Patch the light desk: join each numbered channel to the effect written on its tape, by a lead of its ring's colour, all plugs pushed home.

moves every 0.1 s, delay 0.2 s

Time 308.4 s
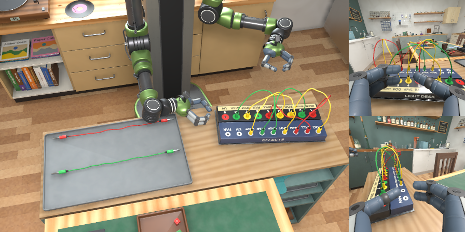C554 R534773457596514475476490403023t500479630i512519630m488519631e459752538 L611763509511511401401514491023t500521629i512481631m488481631e540749591

L499447501
L499460501
L499475501
L499487501
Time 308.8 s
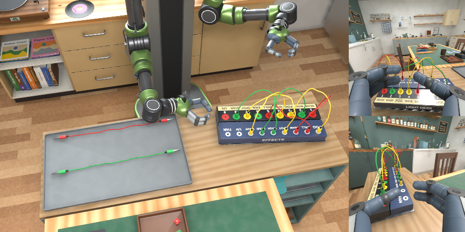C554 R534773457596514475476490403023t500479630i512519630m488519631e459752538 L611743509511511401401514491023t500521629i512481631m488481631e541750590

hold
hold
hold
hold
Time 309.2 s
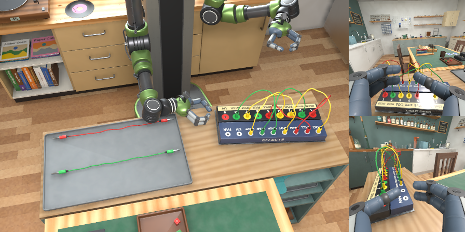C554 R534773457596514475476490403023t500479630i512519630m488519631e459752538 L610737509510511401401514491023t500521629i512481631m488481631e542750590

hold
hold
hold
L500499502
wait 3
B500500499
B499502492
B498505478
B497508462
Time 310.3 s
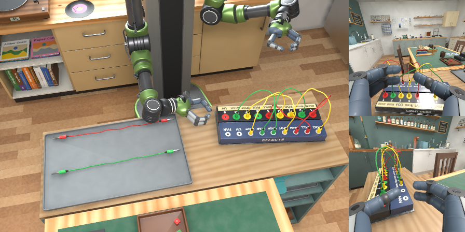C554 R534773457596514475476490403023t500479630i512519630m488519631e459752538 L611737509510511401401514491023t500521629i512481631m488481631e542750590

B496512448
B495515437
L500500501 B494516429
B494517425
